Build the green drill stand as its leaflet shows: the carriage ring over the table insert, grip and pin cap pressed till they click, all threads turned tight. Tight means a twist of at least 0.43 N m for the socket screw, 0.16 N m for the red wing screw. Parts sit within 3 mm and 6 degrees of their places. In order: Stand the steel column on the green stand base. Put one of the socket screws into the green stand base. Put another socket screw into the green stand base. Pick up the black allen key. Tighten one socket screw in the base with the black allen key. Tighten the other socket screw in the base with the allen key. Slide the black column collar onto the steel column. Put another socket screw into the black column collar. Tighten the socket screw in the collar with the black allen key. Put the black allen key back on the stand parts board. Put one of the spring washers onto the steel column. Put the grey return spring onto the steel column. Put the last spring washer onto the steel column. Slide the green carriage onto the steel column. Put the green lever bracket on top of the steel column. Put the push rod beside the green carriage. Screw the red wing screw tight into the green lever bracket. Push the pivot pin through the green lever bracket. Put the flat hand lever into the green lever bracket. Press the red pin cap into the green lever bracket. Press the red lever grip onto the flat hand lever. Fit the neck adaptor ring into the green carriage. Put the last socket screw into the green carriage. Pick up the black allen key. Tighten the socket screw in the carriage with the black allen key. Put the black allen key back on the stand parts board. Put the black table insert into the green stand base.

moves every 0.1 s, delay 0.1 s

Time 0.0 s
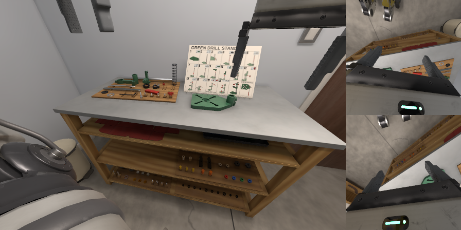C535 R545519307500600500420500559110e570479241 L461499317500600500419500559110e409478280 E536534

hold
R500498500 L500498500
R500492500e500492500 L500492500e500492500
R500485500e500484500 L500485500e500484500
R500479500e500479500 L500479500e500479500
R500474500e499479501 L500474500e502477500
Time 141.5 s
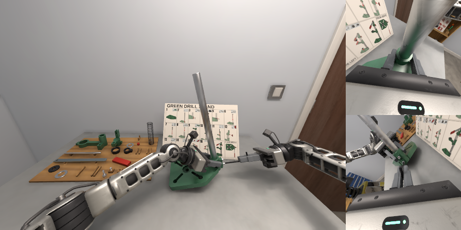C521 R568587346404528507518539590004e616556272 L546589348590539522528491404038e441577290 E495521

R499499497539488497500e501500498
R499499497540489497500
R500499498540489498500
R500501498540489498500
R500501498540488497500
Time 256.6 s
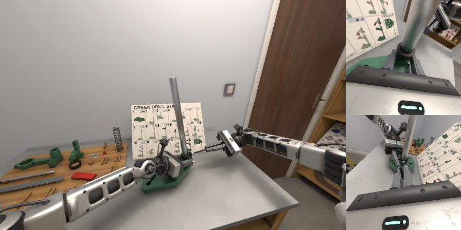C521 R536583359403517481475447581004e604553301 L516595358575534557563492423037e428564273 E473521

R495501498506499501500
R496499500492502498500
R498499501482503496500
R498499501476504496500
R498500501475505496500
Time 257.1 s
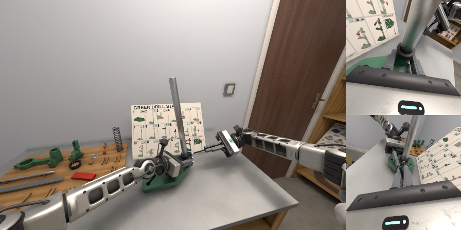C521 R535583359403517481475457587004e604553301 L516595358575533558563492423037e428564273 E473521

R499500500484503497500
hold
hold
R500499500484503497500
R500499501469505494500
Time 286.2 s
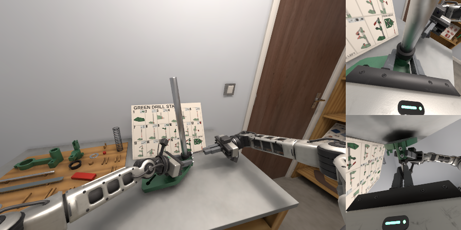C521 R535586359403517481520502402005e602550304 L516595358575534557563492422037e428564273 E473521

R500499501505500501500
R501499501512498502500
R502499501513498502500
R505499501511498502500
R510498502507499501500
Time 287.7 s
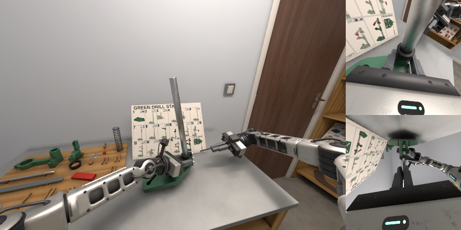C521 R544584362403517481522522405004e602550304 L517595358575534557563492422037e428565273 E473521

L504513501499500508500
L503512500499500507500
L503511498499501506500
L502508498499501505500
L501501498
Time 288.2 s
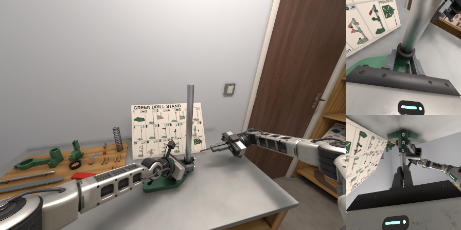C521 R544584362403517481522522405004e602550304 L519603358568547556564500423037e434558276 E473521

hold
L500499499500500500500
hold
hold
L500500500500500500516
hold
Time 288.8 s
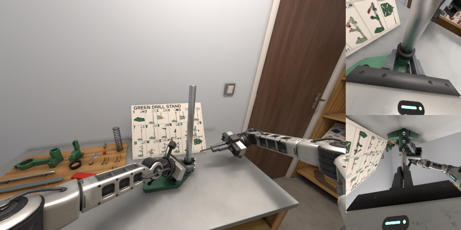C521 R544584362403517481522522405004e602550304 L519603358568547556563500422037e434558276 E473521

hold
hold
R500497499501500500500 L498500499
R501481495503499498500 L491494492
R502466491506499495500 L484489486
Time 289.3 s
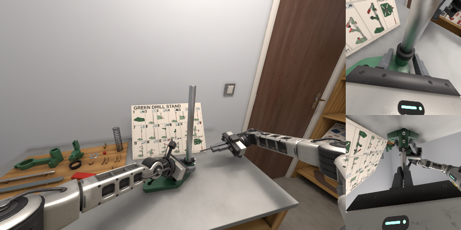C521 R544584361403517481522523405004e602550304 L519603358568547556563500422053e434558276 E473521

R501469489505499495500 L485491486
R500481491503500497500 L492497488
R499488494502500499500 L496501490e490496498
R498488494502499499500 L495500490e486514494
R497483491503499498500 L492499488e481518491
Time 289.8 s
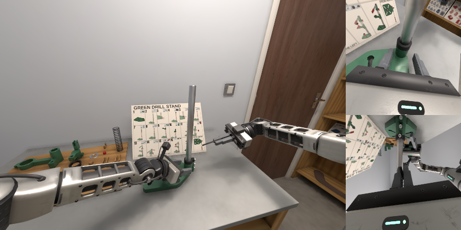C521 R544572357405525482525528407004e608543297 L513600352568547556563500422053e425548276 E473521

R496478487504499496500 L490499483
R491471479505499495500 L486500469
R482466472506498495500 L481501456
R473468468507498495500 L478500450
R467474468507498495500 L479498449e465519466
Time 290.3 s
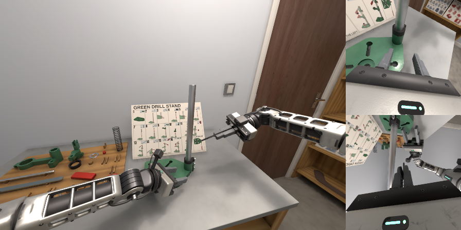C521 R539558348407533482529534410004e613538289 L506599338568547556563500423053e411560266 E473521

R462480471507498495500 L480496448500502503500e467507468
R457484473507498495500 L481495448501504506500e470497472
R454489476508497494500 L481493448501506509500e472486476
R452492479509497495500 L481490449501508512500e473474480
R450495483510496496500 L480483456501509515500e477460487
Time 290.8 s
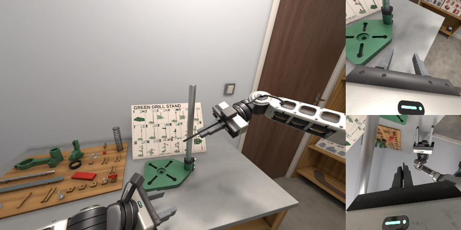C521 R518548333412546484537542417004e614538289 L495597311567551554560506420053e393564250 E473521

R449497485511496496500e477504535 L479477464501510517500e481449492
R448499487512496498500 L479472472500511517500e487442493
R447499489512496500500 L478468478499511517500
R446500491512496504500 L478465483499510517500
R445500493512496508500 L477463486498510517500
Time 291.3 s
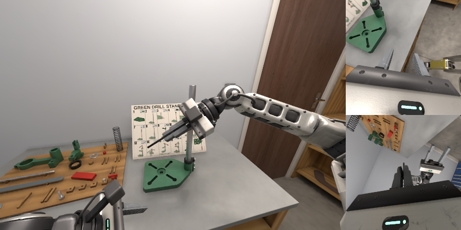C521 R490547325416553488545556431004e600540307 L483584292558569544541523412053e384538243 E473521

R446500495512497511500 L476459488496510517500
R448500496511498514500 L474455491494509516500
R453500498510500515500 L474452494492509514500
R461501500508501513500 L475452499490508511500
R477501501505500508500 L477455510490507508500e511479504
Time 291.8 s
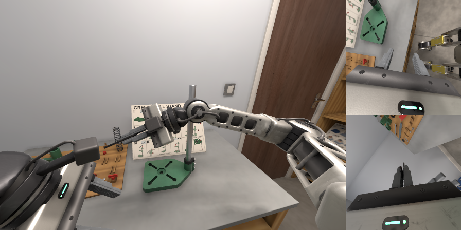C521 R461546321407537493534578447004e583543321 L469561287541586531519525405053e384517235 E473521

R491501502 L479459521490506506500
R499501502500501501500 L481466533490505505500
R500501501 L481474541491504504500
L480481546493504503500e524493529
L479487547494503502500e526492527
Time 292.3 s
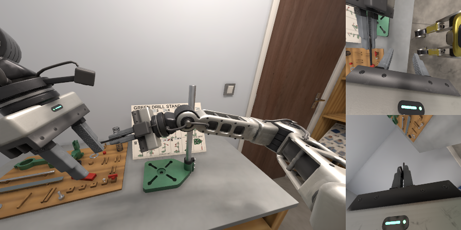C521 R455546321405530495528582451004e578544323 L457541300533594511507509401053e392509243 E473521

L481494542495502501500e525496526
L485501535497502501500
L491503522498501501500
L496502510
hold
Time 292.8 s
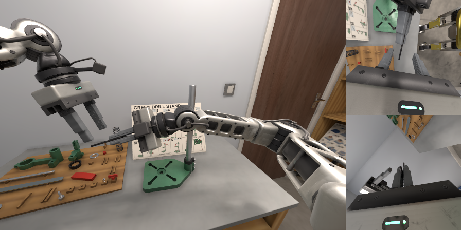C521 R455546321405530495528582450004e578544322 L449539319531595500503500400053e403508256 E473521

L500500501
hold
hold
L500500500
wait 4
R500500501
hold
hold
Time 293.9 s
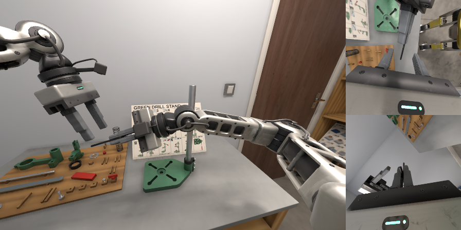C521 R455546322405530495528582451004e578544323 L448539320531595501503500400053e404508256 E473521

hold
L503509500
L507517501500500501500
L507519501
L506516501
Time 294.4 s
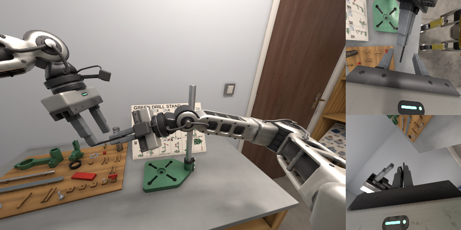C521 R455546322405530495528582450004e578545323 L450543320530595501503500400053e403509257 E473521

L503510500
hold
hold
hold
L500499500500500500460
L500500500500500500460
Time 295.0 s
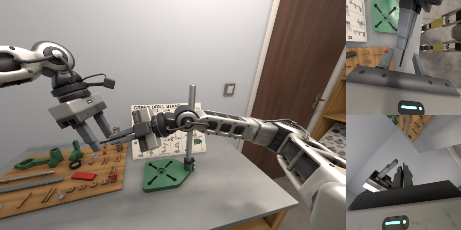C521 R455546322405530495528582450004e578545323 L451547320530595501503500400048e403511257 E473521

L500500500500500500460
L500500500500500500483
hold
hold
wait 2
E509500
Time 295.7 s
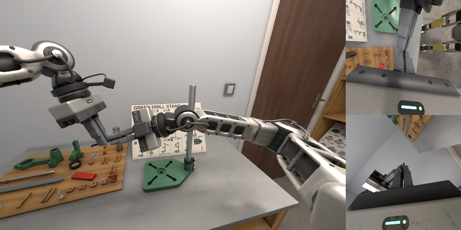C521 R455546322405530495528582451004e578544323 L451547320530595501504500400004e403511257 E473521

E532500
E560499
E579499
E578499
E555499
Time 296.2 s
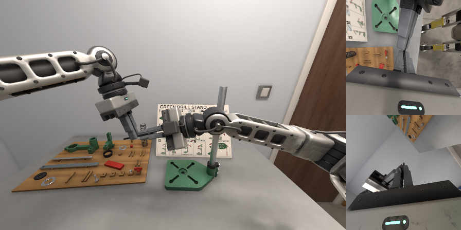C521 R479546329406530519515582445004e599545300 L475547329529595494479500402004e413511279 E487520

hold
hold
hold
hold
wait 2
R500501500500500500511
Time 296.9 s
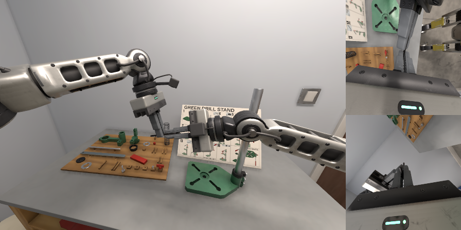C521 R494546331410530532507582444004e608545285 L490547331528595490465500406004e421511291 E495520

hold
hold
hold
R501499500
R511496496
R522492492
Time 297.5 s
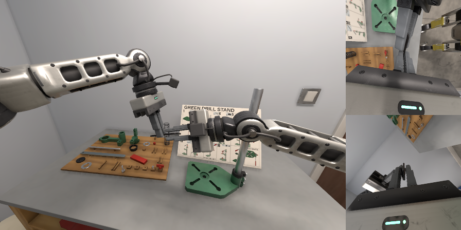C521 R495546331410530532507582444015e610545283 L490547331528595489465500406004e421511291 E495520

R528491489502500499500
R527493488505499497500 L498501500
R525496485510499494500 L486510505503498501500
R523499481514498491500 L473520512505497502500
R521499476516498489500 L463526515506496503500
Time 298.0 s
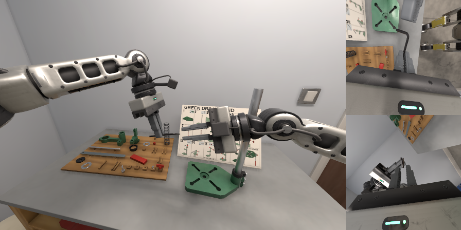C521 R508543325411531534511586450015e618543273 L488549332528596491466501406004e419512291 E495520

R520497474516498489500 L460528516507496504500
R524493476516498490500 L459528517508495503500e472508488
R528489480516497490500 L459528517508495503500e474509488
R532487484516497490500 L459527517508496503500
R535486487516496490500 L458528517507496503500
